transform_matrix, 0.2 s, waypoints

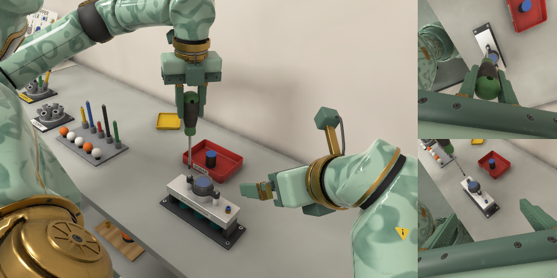R 431 -260 269, 25 71 -66, 94 -33 0, 110. L 429 -25 302, 0 0 -100, 89 -45 0, 32. Base. Camera 80 -455 614, 57 60 -57, 75 -66 5
right matrix: 0.222 0.943 0.250 0.431 0.622 -0.334 0.709 -0.260 0.751 -0.002 -0.660 0.269; gripper: 0.110
left matrix: 0.450 0.893 0.000 0.429 0.893 -0.450 0.002 -0.025 0.002 -0.001 -1.000 0.302; gripper: 0.032
base: 0.000 0.000 0.000

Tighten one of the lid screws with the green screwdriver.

right matrix: 0.222 0.943 0.249 0.431 0.622 -0.334 0.708 -0.260 0.751 -0.002 -0.660 0.269
left matrix: 0.296 0.955 -0.001 0.431 0.955 -0.296 0.003 -0.025 0.002 -0.002 -1.000 0.294; gripper: 0.022
